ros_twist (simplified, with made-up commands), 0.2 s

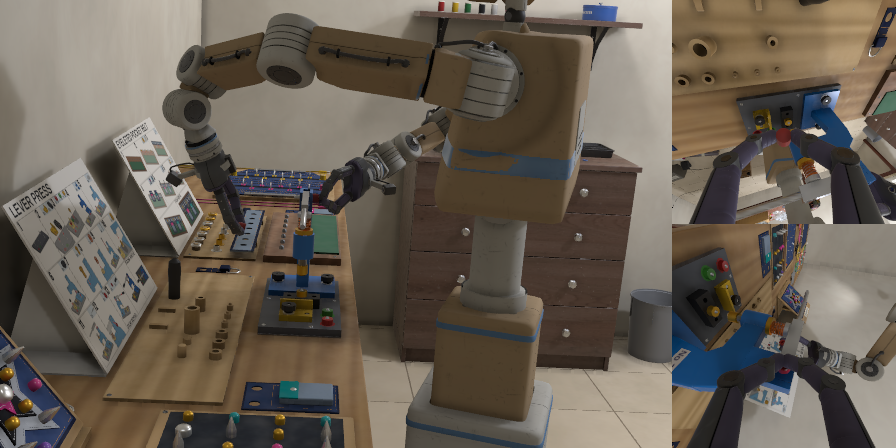R 344 39 206, 26 94 -21, -10 24 97, 0, tips 0 -6 145, 0 4 145. L 447 211 177, -28 -34 -90, 34 -91 24, 12, tips 0 14 145, 0 -14 146. Base. Camera -182 1578 562, 30 -92 -24, -95 -32 5

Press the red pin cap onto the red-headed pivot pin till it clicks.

right_twist: {linear: {x: 0.001, y: -0.003, z: 0.000}, angular: {x: 0.01, y: 0.00, z: 0.01}}
right_gripper: {position: 0.000}
right_thumb: {thumb_x: 0.000, thumb_y: 0.000, thumb_z: 0.000}
right_index: {index_x: 0.000, index_y: 0.000, index_z: 0.000}
left_twist: {linear: {x: 0.007, y: -0.259, z: 0.060}, angular: {x: -0.89, y: 0.25, z: -0.28}}
left_gripper: {position: 0.000}
left_thumb: {thumb_x: 0.000, thumb_y: 0.000, thumb_z: 0.000}
left_index: {index_x: 0.000, index_y: 0.000, index_z: 0.000}
cmd_vel: {linear: {x: 0.000, y: 0.000}, angular: {z: 0.00}}
